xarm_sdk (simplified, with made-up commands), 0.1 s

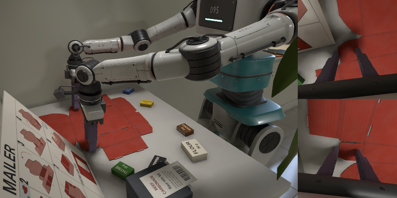R 662 -263 824, 15 17 -97, -18 97 14, 47. L 618 49 823, 12 -13 -98, 14 -98 15, 47. Base. Camera 604 661 1256, -28 -86 -43, -95 32 -2
right.set_servo_cartesian([661.9, -263.0, 824.3, 171.7, 10.2, -171.3])
right.set_gripper_position(311)
left.set_servo_cartesian([617.6, 49.0, 822.9, 171.6, -5.6, 9.0])
left.set_gripper_position(313)
base.move(0.0, 0.0, 0.0)

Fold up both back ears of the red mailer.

right.set_servo_cartesian([660.7, -249.1, 837.3, 169.9, 10.6, -171.1])
right.set_gripper_position(303)
left.set_servo_cartesian([618.4, 34.2, 836.8, 169.7, -5.8, 8.5])
left.set_gripper_position(305)
base.move(-0.1, 0.0, 0.0)
